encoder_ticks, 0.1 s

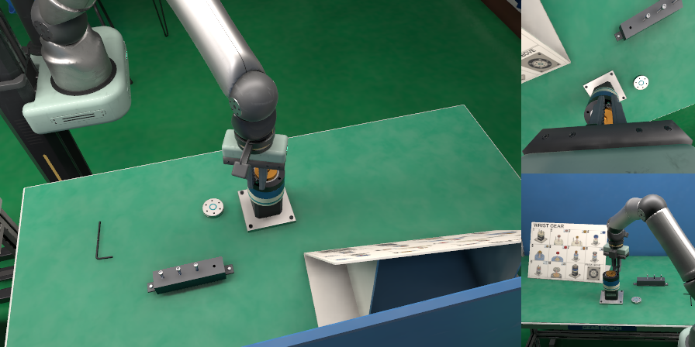R joints 40 40 -20 87 16 56 48, 388 -467 145, 0 0 -100, -93 38 0, 12. Torso joints 522. Camera 291 -962 827, 13 60 -79, 97 -23 -2
2500,2504,1819,3034,2225,2685,2592,12,522

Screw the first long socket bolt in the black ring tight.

2524,2503,1855,3028,2198,2683,2454,12,522
